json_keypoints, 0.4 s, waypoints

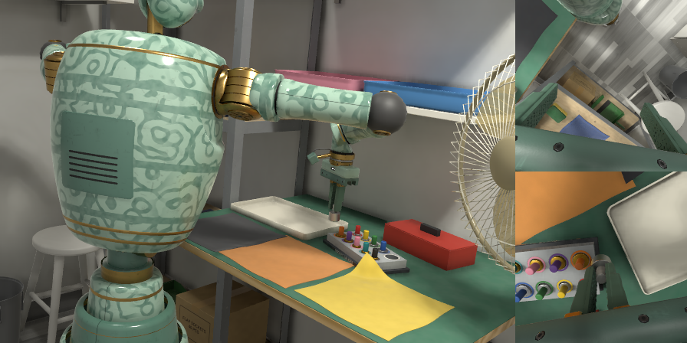R 359 -429 107, 1 2 -100, 67 74 2, 13. L 341 169 232, 0 0 -100, 0 100 0, 110. Base. Camera -1096 -669 519, 93 30 -22, 33 -94 8
{"right": {"points": [357.6, -431.5, 227.0, 347.4, -441.3, 106.7, 369.6, -416.7, 107.4]}, "left": {"points": [341.2, 169.1, 352.4, 341.0, 234.1, 232.4, 341.1, 104.1, 232.4]}, "base": [0.0, 0.0, 0.000]}

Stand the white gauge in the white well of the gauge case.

{"right": {"points": [272.6, -557.0, 226.1, 266.4, -562.3, 105.9, 281.1, -548.7, 106.2]}, "left": {"points": [341.1, 169.1, 352.4, 341.0, 234.1, 232.4, 341.1, 104.1, 232.4]}, "base": [0.0, -0.1, 0.000]}
